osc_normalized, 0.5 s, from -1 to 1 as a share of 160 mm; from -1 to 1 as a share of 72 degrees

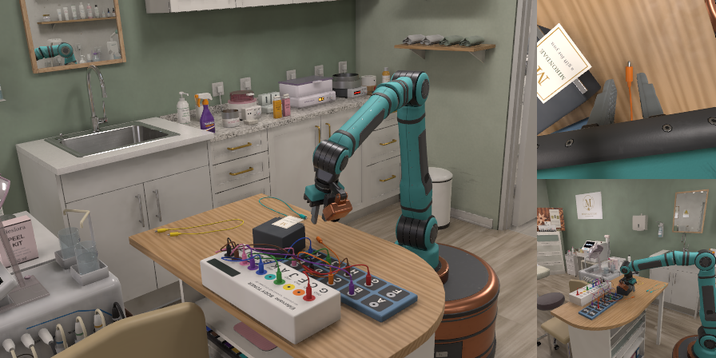R 680 27 83, -10 -30 -95, -95 32 0, 28. Base. Camera 1858 1048 740, -65 -69 -32, -71 70 -6

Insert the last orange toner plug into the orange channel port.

[0.009, 0.008, -0.154, -0.132, 0.045, 0.000, 0.50, 0.000, 0.000, 0.000]
